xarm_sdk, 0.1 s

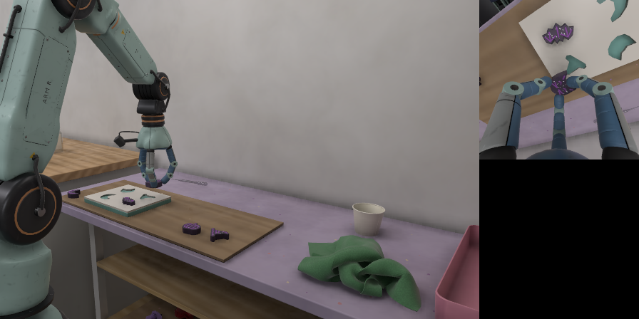R 352 141 80, 1 -1 -100, 76 65 0, 28, tips 0 -22 146, 19 11 146, -18 11 146. Camera -215 -677 357, 72 65 -22, 67 -74 1
arm.set_servo_cartesian([352.4, 141.1, 79.7, 179.9, 0.8, 130.3])
arm.set_gripper_position(167)
arm.move_thumb(0.0, -22.1, 146.0)
arm.move_index(19.2, 11.2, 146.0)
arm.move_middle(-18.5, 10.9, 145.9)

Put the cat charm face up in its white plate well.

arm.set_servo_cartesian([346.3, 179.3, 79.7, 179.5, 0.5, 112.8])
arm.set_gripper_position(79)
arm.move_thumb(0.0, -14.9, 142.6)
arm.move_index(9.1, 5.5, 141.4)
arm.move_middle(-7.9, 5.0, 140.8)
